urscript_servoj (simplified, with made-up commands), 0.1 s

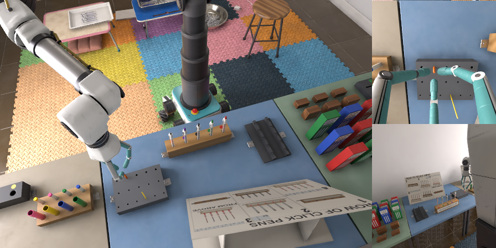R joints 54 75 -74 101 76 -73 -24, 478 -503 865, 0 0 -100, 62 79 0, 16, tips 0 -14 199, 12 8 200, -12 7 199. Torso joints 446. Camera 827 -406 1556, -50 20 -84, 43 90 -4
servoj([0.9387, 1.3029, -1.3000, 1.7667, 1.3331, -1.2691, -0.4264])
rq_move(232)
set_thumb([0.000, -0.014, 0.199])
set_index([0.012, 0.008, 0.200])
set_middle([-0.012, 0.007, 0.199])
set_torso([0.446])

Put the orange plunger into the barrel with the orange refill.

servoj([0.9275, 1.2832, -1.3057, 1.7397, 1.3229, -1.2525, -0.4313])
rq_move(231)
set_middle([-0.012, 0.008, 0.199])
